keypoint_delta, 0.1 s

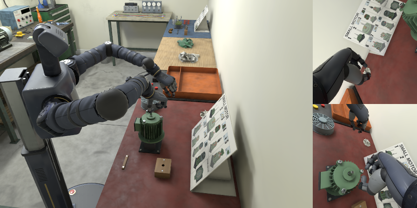R -7 656 964, -1 100 0, 73 0 68, 10, tips 17 29 106, 17 65 108, 7 44 74, -10 40 66, -22 39 60. L 80 698 1194, 36 93 2, -68 26 68, 7, tips 15 -31 124, 16 -63 125, 6 -43 74, -10 -41 66, -21 -39 59. Base. Camera 873, -1 54 84, 100 1 0

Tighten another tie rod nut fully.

R509503504506500494493500505t500500500i501501500m500500499r500500500l501500500 L500500500503498497497501503t499500500i500500500m500500499r500500499l500500500 B500500500
